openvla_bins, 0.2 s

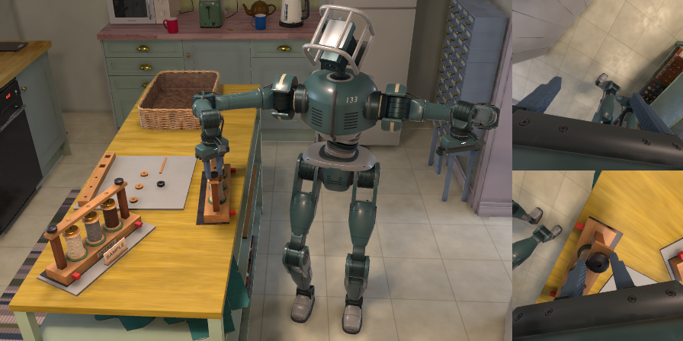R -146 9 1891, 2 86 52, -76 35 -55, 38. L 670 -10 1835, 3 86 51, -98 14 -16, 110. Base. Camera 1179, -3 -85 -52

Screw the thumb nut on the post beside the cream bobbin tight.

128 128 128 126 56 84 87 128 128 128 128 128 128 255 128 128 128
